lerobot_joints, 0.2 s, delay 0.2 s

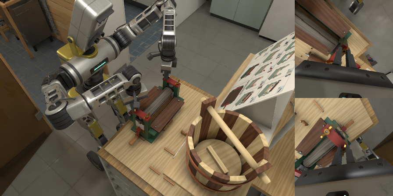R joints 116 24 -92 100 -66 95 -78, 389 -52 1116, 0 0 -100, -43 -90 0, 13. L joints 142 45 -124 112 -56 84 83, 379 198 1115, 0 0 -100, -49 87 0, 13. Torso joints 420. Base. Camera 819 -457 1932, -41 47 -79, 77 64 -2
{"right_j1.pos": 115.6, "right_j2.pos": 24.1, "right_j3.pos": -91.8, "right_j4.pos": 99.8, "right_j5.pos": -65.7, "right_j6.pos": 94.7, "right_j7.pos": -77.9, "right_grip.pos": 12, "left_j1.pos": 141.7, "left_j2.pos": 45.3, "left_j3.pos": -123.8, "left_j4.pos": 111.9, "left_j5.pos": -56.2, "left_j6.pos": 84.4, "left_j7.pos": 83.4, "left_grip.pos": 12, "t1.pos": 419.9, "forward.pos": 0.0, "left.pos": 0.0, "turn_left.pos": 0.0}

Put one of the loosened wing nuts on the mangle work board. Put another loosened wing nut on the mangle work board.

{"right_j1.pos": 115.8, "right_j2.pos": 23.9, "right_j3.pos": -91.3, "right_j4.pos": 99.4, "right_j5.pos": -65.4, "right_j6.pos": 95.0, "right_j7.pos": -79.0, "right_grip.pos": 0, "left_j1.pos": 142.0, "left_j2.pos": 45.0, "left_j3.pos": -123.6, "left_j4.pos": 111.2, "left_j5.pos": -55.4, "left_j6.pos": 85.2, "left_j7.pos": 84.1, "left_grip.pos": 0, "t1.pos": 419.9, "forward.pos": -0.1, "left.pos": -0.2, "turn_left.pos": 0.0}
